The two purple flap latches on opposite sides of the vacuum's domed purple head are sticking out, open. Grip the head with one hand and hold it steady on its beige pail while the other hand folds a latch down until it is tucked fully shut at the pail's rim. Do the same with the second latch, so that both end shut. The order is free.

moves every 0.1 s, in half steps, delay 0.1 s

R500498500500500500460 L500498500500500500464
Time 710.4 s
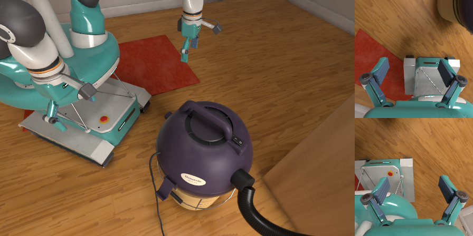C552 R434595331500600500461500408096e377495342 L512605416500600500460500408096e465511458

R507504491502502496460 L499492488498502498500
R520512474505506492460 L499484468494504497500
R538524453509510485460 L499472442490506495500
R554536437514514479460 L499464422487508491500
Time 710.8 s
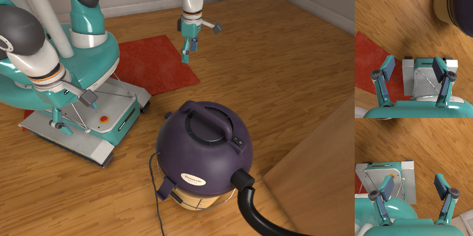C552 R438597327504600503458504409076e378495341 L512603411501600497459498409070e465511457

R561542425516516475460 L498458407485510489500
R563542423516516475460 L499458403483510490500
R565544426516516473460 L499460403483510490500
R567546428516516473500 L499462403483510488500
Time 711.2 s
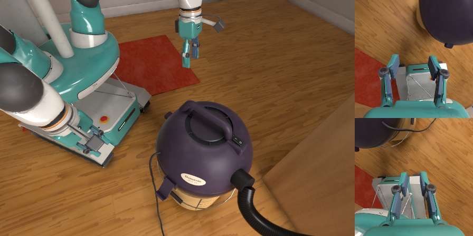C552 R451607311522597514450523416018e387504330 L512595391508599485452491413060e462510450

R567546428516516473500 L499464401483510490500
R567548430514516473500 L501464402483510490500
R568550434514516473500 L501468402483510490500
R570554438516516473500 L501472402483510488500
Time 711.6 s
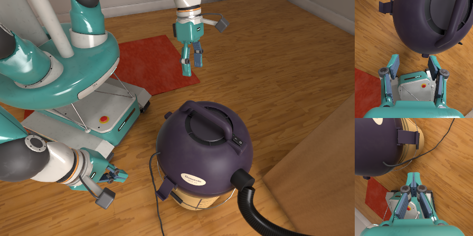C552 R466618295542588521447543427000e395519317 L512587370514595473444485418060e460512441

R567556450516516475500 L502480406485510489500
R564556462514516477500 L504490412485510491500
R552546481510512481500 L506502430487508493500
R536538497507510485500 L506514452490506495500
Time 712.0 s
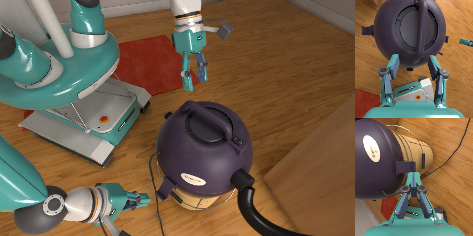C552 R480630285558577525448559439000e403538309 L512585350518590461437481425060e460518430

R522520506505506490500 L504512476
R508508503 L503504492496500498500
L500496500498500498500
L500496502
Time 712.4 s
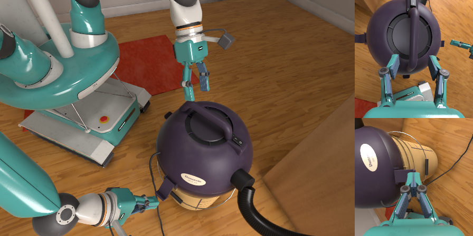C552 R483635286563573526449564442000e405546307 L513587345519589458436479426060e460522426

R500496502
hold
hold
L498494502
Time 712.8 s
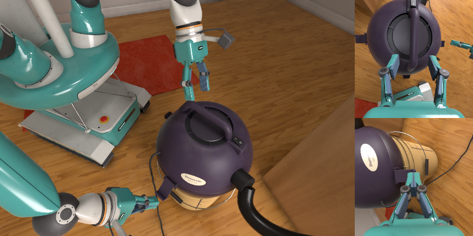C552 R483635286563573525449564442000e405546307 L513587345520589458436479426060e460522427

hold
hold
hold
R502498500 L503514492500500500482
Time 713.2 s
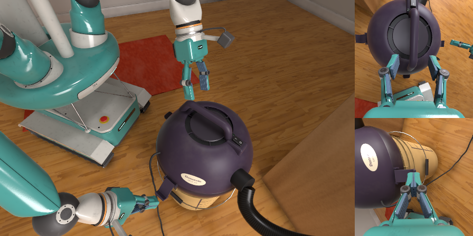C552 R483635286563573526449564442000e405546307 L513587345520589458436479426060e460521427

R504500502 L508532483
R504504504 L510546477
R503506506 L510550477
R505506507 L510542479
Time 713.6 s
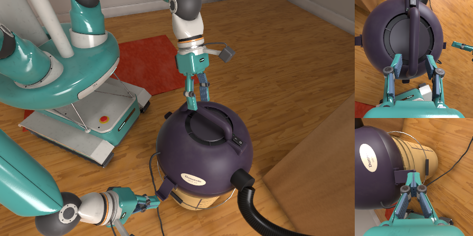C552 R484636286563573525449564442000e406546307 L515594341519589458436479426043e462527423

R505506507 L507530485500500500460
R506506505 L503514492498500500460
R506508505 L500502498498500500463
R505506507
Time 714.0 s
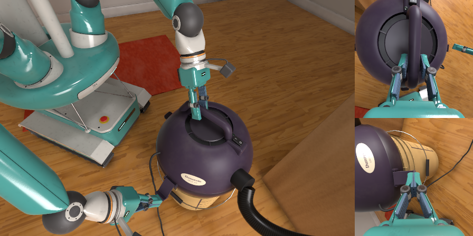C552 R485638287563573526449564442000e407548307 L516601339519589458436479426021e463533420

R505504507
R503506506
R503508506
R505514509
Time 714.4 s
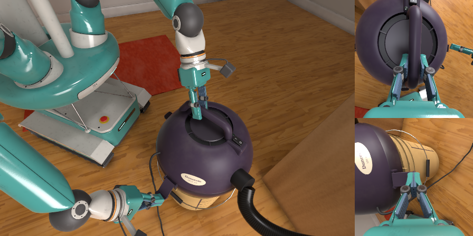C552 R487640289563573525449564442000e408549307 L516601339519589458436479426021e463533420

R509518511500500498500
R513522513
R515524517
R514520519
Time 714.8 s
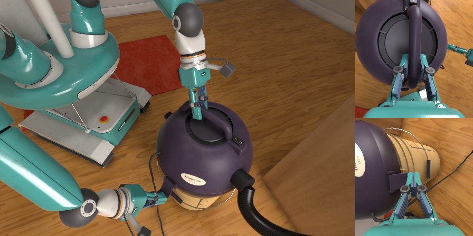C552 R489645291564573526450564442000e410552308 L516601339519589458436479427021e463533420

R514514519
R515512517
R513510513
R511510513
